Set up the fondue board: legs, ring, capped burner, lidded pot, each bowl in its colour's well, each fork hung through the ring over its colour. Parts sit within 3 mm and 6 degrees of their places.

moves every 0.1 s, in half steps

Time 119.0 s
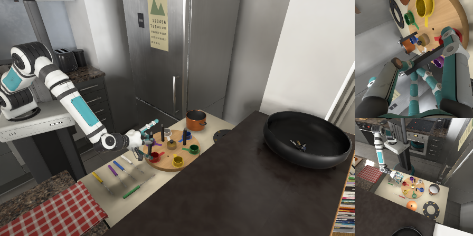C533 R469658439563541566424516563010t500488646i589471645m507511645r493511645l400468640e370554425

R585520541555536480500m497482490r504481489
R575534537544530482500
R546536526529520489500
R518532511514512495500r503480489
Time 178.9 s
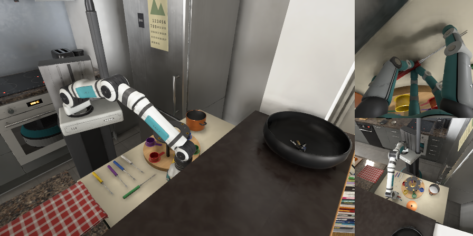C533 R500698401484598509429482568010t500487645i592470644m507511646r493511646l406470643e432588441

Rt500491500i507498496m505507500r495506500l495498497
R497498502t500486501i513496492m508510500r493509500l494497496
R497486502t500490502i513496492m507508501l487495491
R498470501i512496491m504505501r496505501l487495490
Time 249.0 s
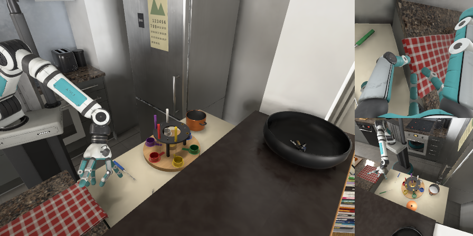C533 R423655369498574433404517521038t500473647i613463629m516522647r484522647l387463629e342552435

hold
hold
B502507500
B506521500
B510536500
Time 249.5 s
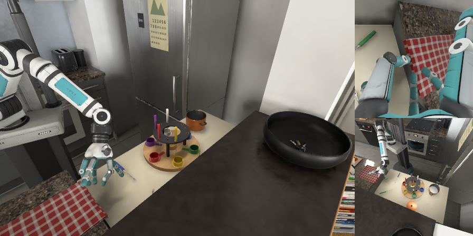C533 R426655370499574433404518521038t500473647i613463629m516522647r484522647l387463629e346552436

B514547500
B515552501
B515551501
B513545500
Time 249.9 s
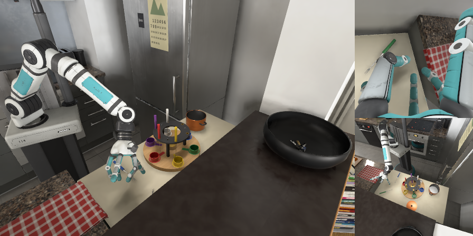C533 R450656376498574433404517521038t500473647i613463629m516522647r484522647l387463629e369552441

B510534500
B506520500
hold
hold
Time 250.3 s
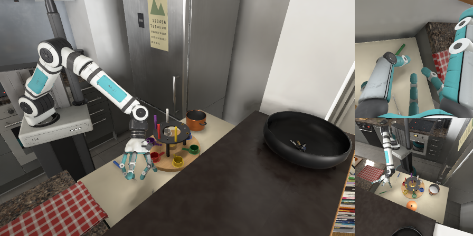C533 R460655378498574433404517521038t500473647i613463629m516522647r484522647l387463629e379551443

hold
R501500502
hold
hold
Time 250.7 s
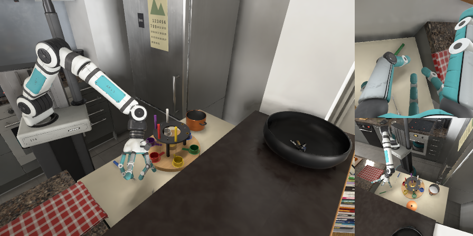C533 R459655378499574433404517521038t500473647i613463629m516522647r484522647l387463629e379552443

hold
hold
R491494504502506496500m499499500r501499500
R482494509503516490500
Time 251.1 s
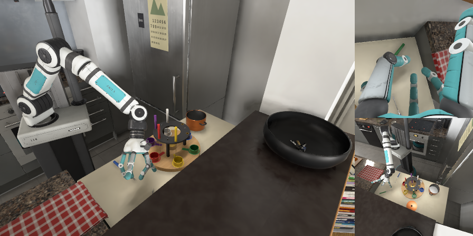C533 R459655378498575433404518523037t500473647i613463629m516521647r484521647l387463629e378552443

R469498513507530482500
R462506516511542477500
R461512514513552473500
R464518512513560473500
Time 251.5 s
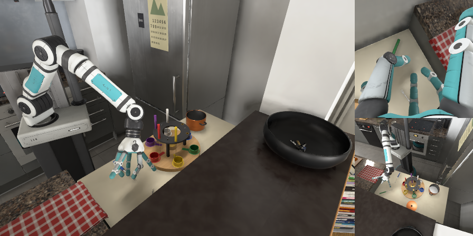C533 R452657381492580440420530552036t500473647i613463629m515521647r485521647l387463629e376550443

R470522507511562474500
R477524502510564473500
R482524499508564474500
R488522497508564477500
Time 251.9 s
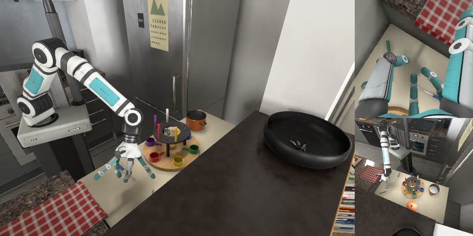C533 R447662382483587453462538584036t500473647i613463629m515521647r485521647l387463629e377552440

R492524493508564477500
R499524488508564477500
R502526486506566478500
R505526484506566481500
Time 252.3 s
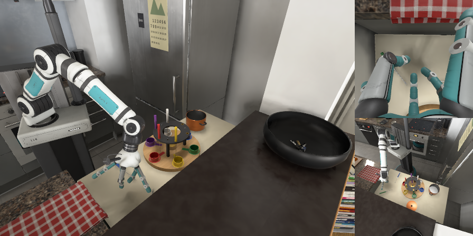C533 R447669380478592468514535593036t500473647i613463629m515521647r485521647l387463629e380556434

R510526480506566481500
R516528478506566481500
R521528475504566482500
R526528471504566482500
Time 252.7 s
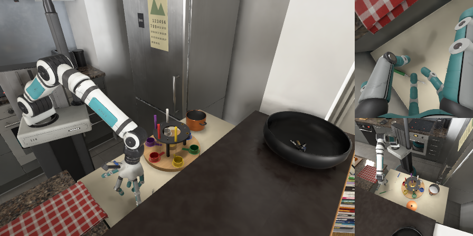C533 R450675375479596483562526574036t500473647i613463629m515521647r485521647l387463629e385565427

R531530467507566482500
R534532465507566482500
R540534460507564482500
R546534458507564482500
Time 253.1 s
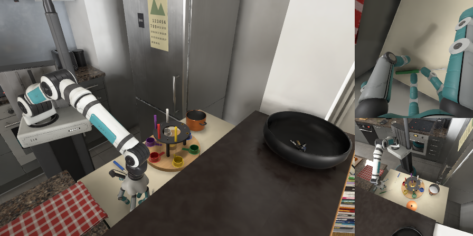C533 R459683368487599498593513534036t500473647i613463629m515521647r485521647l387463629e389577418

R550536456507560482500
R548534460505552484500
R533528471503536488500
R520518483501520492500
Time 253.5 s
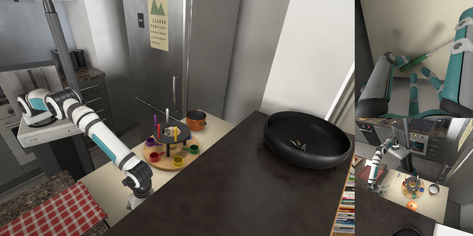C533 R470691359498600505600502496036t500473647i613463629m515521647r485521647l387463629e392593411

R508508491501508494500
hold
hold
hold
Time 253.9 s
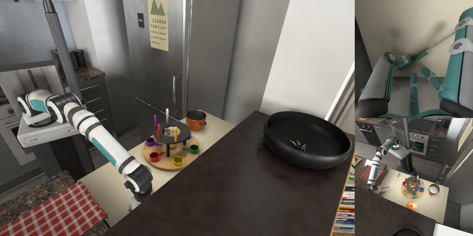C533 R471692358500600506600500492036t500473647i613463629m515521647r485521647l387463629e392595410

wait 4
R496498501
hold
hold
hold
R497510502t500504500m498497500r502497500
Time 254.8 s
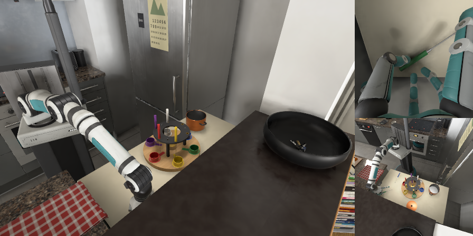C533 R471693358500600506600500492036t500474647i613463629m515521647r485521647l387463629e392595410

R494524502497500500500t500505500m497496500r503496500
R496530501t500505500m497496500r503496500
R497526502t500505500m497496500r503495500
R497518502t500505500m497496500r503495500
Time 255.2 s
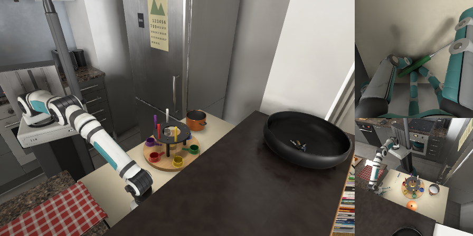C533 R471699358500600504600500492023t500480647i613463629m512516647r488515647l387463629e392598410

R497508500t500505500m497496500r504495500
Rt500505500m497496500r504496500
Rt500505500m497496500r503496500
Rt500501500m496495500r503496500
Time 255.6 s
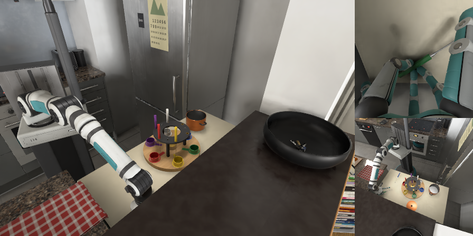C533 R471699358501600504600500492013t500485647i613463629m509512647r492512647l387463629e392598410

Rm496495500r499500500
Rt500507497m497496497r503496497
Rt500517490i497501503m494491492r508490492l503501502
Rt500524484i494502505m490485487r512484487l506502505
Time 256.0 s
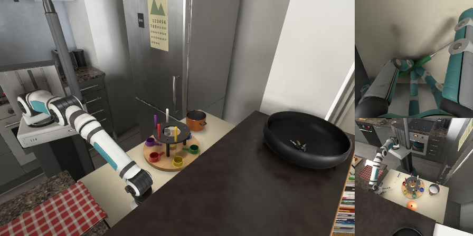C533 R471699358501600504600500492010t500487646i612464630m507511646r493511646l389464631e393599410

R497502502t500524483i493503506m489482486r512482486l506502505
R497498502t500523485i494502505l506502505
R497490502i494502505l506502505
R497472502i494502505r510482487l506502505
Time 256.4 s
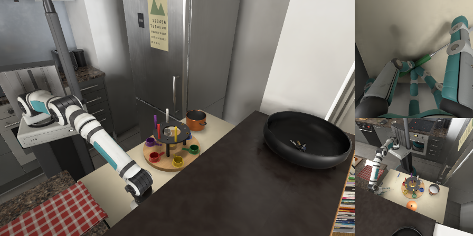C533 R471698358500600504600500492005t500490645i604466637m506509646r495509645l396466637e392598410

R497462502t500520486i494502504m489484487r510484488l506502504
R496470501r511483487l506502504
R496488501l505502503
Rt500518487i496501502l506502503
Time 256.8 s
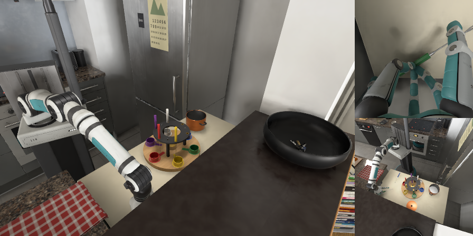C533 R470693358500600505600500492003t500492644i598468640m506509645r495509645l403469641e392595410

Rt500518487i495502503
Ri494502503l505501502
Rl505502502
Ri496501502
Ri496501502
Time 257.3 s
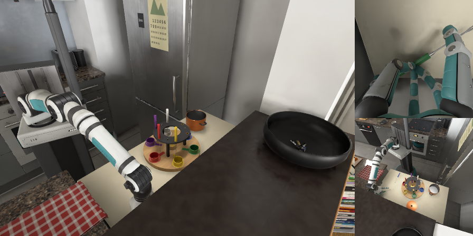C533 R470693358500600505600500492003t500492644i591470644m506509645r495509645l411471645e392595410

R497496502
R495486506500504500500
R492476516500512500500
R482472536500528503500
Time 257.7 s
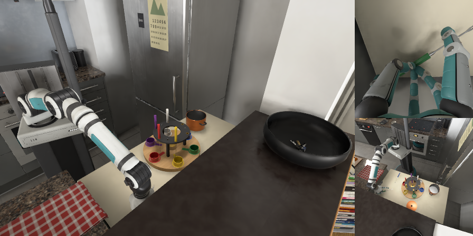C533 R469690361500600504599500485003t500492644i589471645m506509645r495509645l411471645e391591411

R472472556499544506500
R465474571498558504500
R459480580498564504500
R457486584498566504500
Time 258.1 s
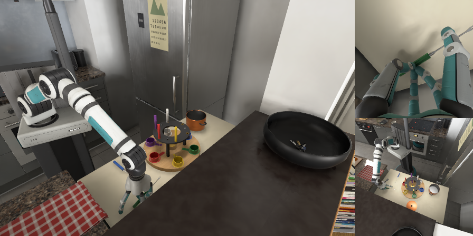C533 R462686377499600503583503444003t500492644i589471645m506509645r495509645l411471645e387574419

R459490582496568505500
R459492582497568502500
R457494584496568501500
R457496586497568500500
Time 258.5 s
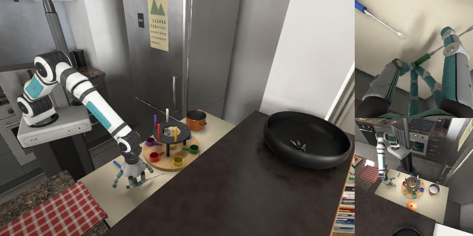C533 R453685395499600500543501410003t500492644i589471645m506509645r495509645l411471645e382561429

R455498588497568500500
R455500588498568497500
R455502588496568495500
R454506589499568496500
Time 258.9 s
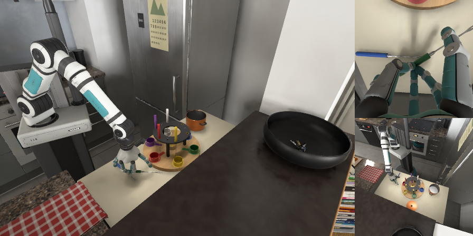C533 R444686415501600498493498400003t500492644i589471645m506509645r495509645l411471645e376551439

R455510590499566496500
R454514593501566494500
R454518593501566494500
R458526581502558496500
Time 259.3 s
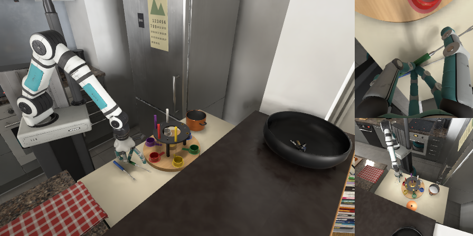C533 R434690435504600496446499416003t500492644i589471645m506509645r495509645l411471645e372546449

R467534564503546498500
R480534537503528500500
R492528513
R497516502
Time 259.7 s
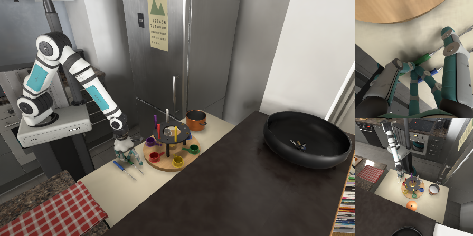C533 R431697442503600497432500426003t500492644i589471645m506509645r495509645l411471645e375547452

hold
hold
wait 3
R497502500t500517488i500500499m489485488r510485488
R497506500t500509493i506498497m494491492r506491492l494498497
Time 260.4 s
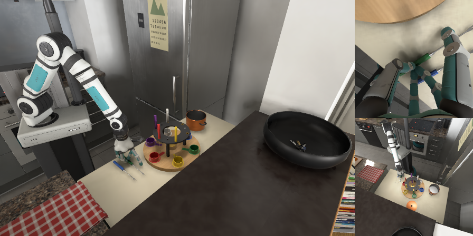C533 R431697442503600497432500426003t500492644i589471645m506509645r495509645l411471645e376548452

Rt500494499i515495491m503503498r497503498l485495491
Rt500485502i518494489m508511501r491511501l481494488
Rt500482504m509512502r491512502l484494489
Rt500486504i511496491r493510503l489496492
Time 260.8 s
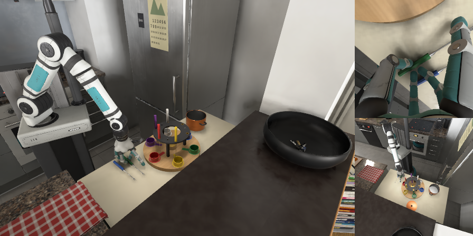C533 R431698442503600497432500426025t500479645i605466635m512516645r488516645l393465634e376548452

Rt500494501i507498494l494498495
R498496501500502500500
R498484501t500501500
R496470498
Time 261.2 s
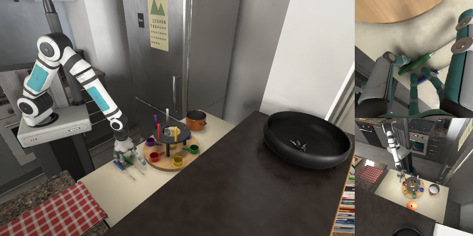C533 R431697442503600497432500427036t500473646i612464630m516521646r485521646l387463629e375548452

R487448489
R477428475
R462418456
R446420440
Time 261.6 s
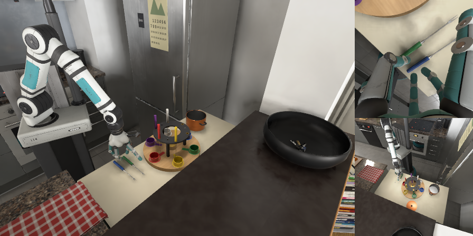C533 R426683436504600497432501427035t500474646i612464630m516521646r485521647l387463629e362540451

R440424432
R437428427
R434434424
R431438424
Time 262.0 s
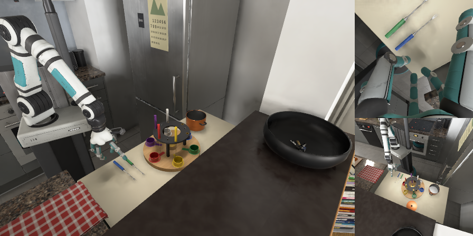C533 R412667421504600498432501427035t500474646i612464630m516521646r485521647l387463629e343532451

R431442419
R431450419
R435464426
R443480436
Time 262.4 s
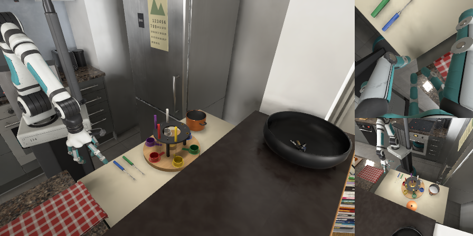C533 R398656404504600498432501427035t500474646i612464630m516521646r485521647l387463629e331530453

R462500456
R479514475
R492512489
hold
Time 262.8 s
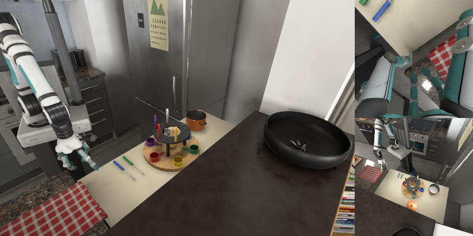C533 R392658397503600497432500427035t500474646i612464630m516521646r485521647l387463629e331530451

hold
hold
B499501500
B497503500
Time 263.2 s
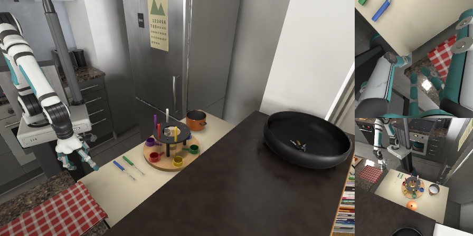C533 R392658397503600497432500427035t500474646i612464630m516521646r485521647l387463629e332530451

B493508500
B489512500
B485516500
R498498504 B482520500
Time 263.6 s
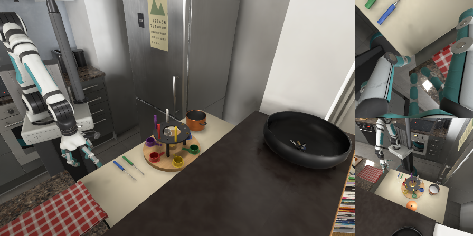C533 R394658403503600497432500427035t500474646i612464630m516521646r485521647l387463629e334530458

B478524500
B475527500
B473530500
B471533501
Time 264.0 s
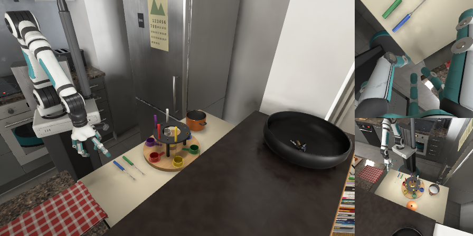C533 R399658419503600497432500427035t500474646i612464630m516521646r485521647l387463629e339530473

B468536501
B466538500
B464539500
B463540500
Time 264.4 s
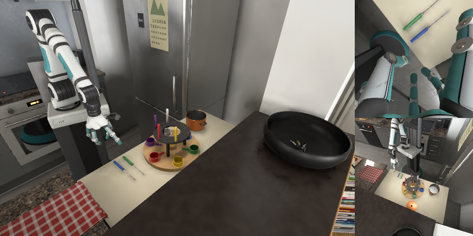C533 R407658440503600497432500427035t500474646i612464630m516521646r485521647l387463629e346530494

B462542500
B462543500
B462543500
B462543500
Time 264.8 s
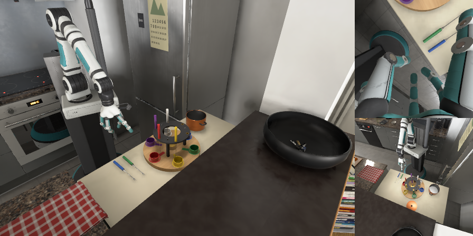C533 R416658464503600497432500427035t500474646i612464630m516521646r485521647l387463629e355530518

B462542500
B462541501
B464540501
B466538500
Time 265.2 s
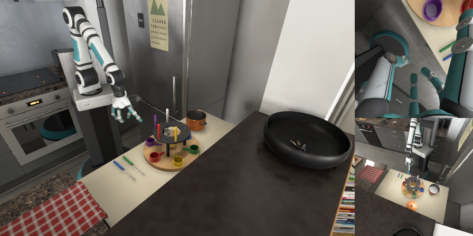C533 R424658488503600497432500427035t500474646i612464630m516521646r485521647l387463629e363530542

B468536500
B470533500
B472530500
B475528500
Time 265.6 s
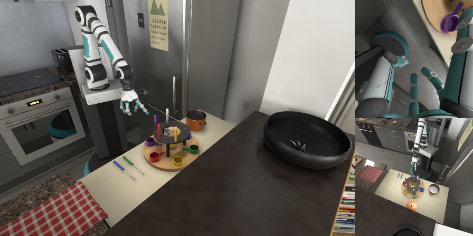C533 R430658507503600497432500427035t500474646i612464630m516521646r485521647l387463629e369530561

B478525500
B481521500
B485517500
B488513500
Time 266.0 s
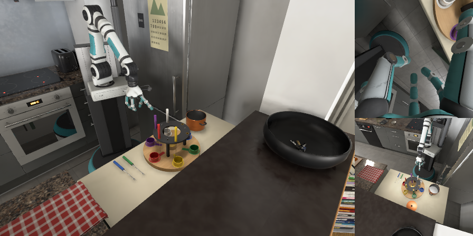C533 R435658519503600497432500427035t500474646i612464630m516521646r485521647l387463629e374530573

B492509500
B496504500
hold
hold
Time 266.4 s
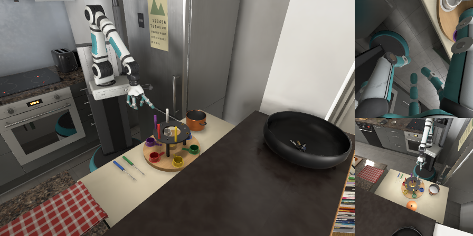C533 R435658522503600497432500427035t500474646i612464630m516521646r485521647l387463629e375530576

hold
hold
hold
hold
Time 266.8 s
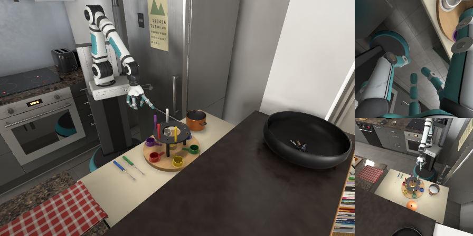C533 R436658522503600497432500427035t500474646i612464630m516521646r485521647l387463629e375530576

hold
R496490495500494500500
R496484488500484500500
R495486474500468500500
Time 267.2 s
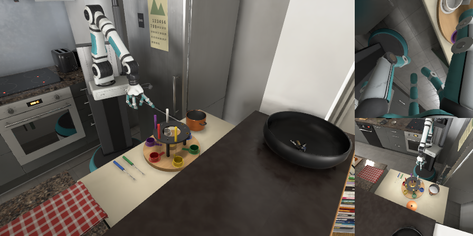C533 R435656520503600497439500421035t500474646i612464630m516521646r485521647l387463629e374530576

R495492459501454502500
R493500450501442502500
R491508444501434502500
R493512443501432502500
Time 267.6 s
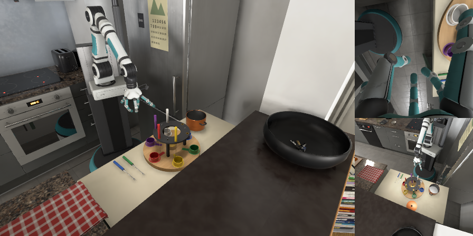C533 R434656509503600500480500402035t500474646i612464630m516521646r485521647l387463629e378531570

R493514443498432501500
R493516443498432501500
R491518444498432501500
R491520444498432501500
